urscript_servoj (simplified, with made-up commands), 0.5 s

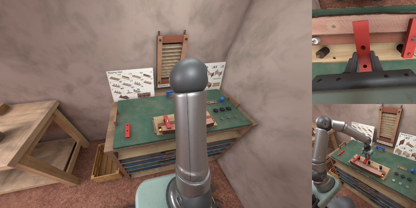R joints -8 27 -38 110 21 50 137, 478 -180 153, 0 0 -100, -4 100 0, 29. Torso joints 572. Base. Camera 14 134 719, 71 -14 -69, -19 -98 0
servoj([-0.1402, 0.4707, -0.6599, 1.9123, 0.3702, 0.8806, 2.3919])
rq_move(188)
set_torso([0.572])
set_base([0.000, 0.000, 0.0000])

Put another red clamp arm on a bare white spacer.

servoj([-0.1271, 0.4978, -0.6617, 1.9115, 0.3928, 0.8630, 2.4117])
rq_move(254)
set_base([0.000, 0.000, 0.0001])
